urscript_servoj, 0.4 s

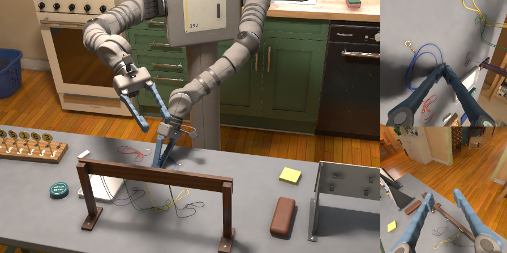R joints 97 37 -81 53 107 -50 4, 872 -300 1221, 82 32 -47, 37 -93 0, 50. L joints 80 -18 -113 50 80 -39 -40, 617 -299 835, 43 -47 -77, 53 -56 64, 0. Camera 1907 -356 1965, -79 12 -60, 18 98 -5
servoj([1.6923, 0.6454, -1.4066, 0.9171, 1.8668, -0.8648, 0.0717]) # right
rq_move(152) # right
servoj([1.3989, -0.3203, -1.9795, 0.8807, 1.3906, -0.6803, -0.6953]) # left
rq_move(255) # left

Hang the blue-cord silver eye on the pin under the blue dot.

servoj([1.6915, 0.6439, -1.4056, 0.9140, 1.8682, -0.8652, 0.0689]) # right
servoj([1.3772, -0.3071, -1.9530, 0.7844, 1.4921, -0.6553, -0.8788]) # left
